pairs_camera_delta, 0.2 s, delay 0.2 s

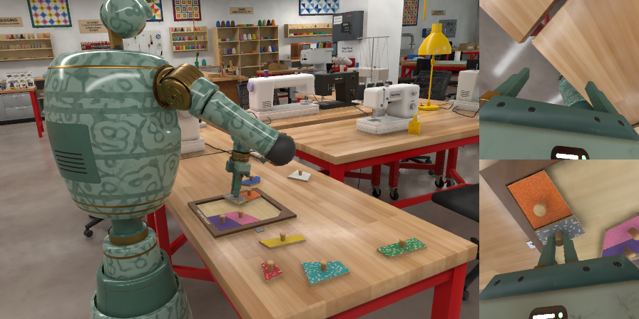R -16 118 1340, -14 96 23, 33 26 -91, 16. L -420 -78 1739, 5 95 30, 86 11 -50, 110. Base. Camera 547, -5 -95 -29

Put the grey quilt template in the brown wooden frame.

R: position x=+1 y=+7 z=+4 grip=-16 | L: position x=+0 y=+0 z=+0 | base forward=+0 left=+0 turn_left=+0.0
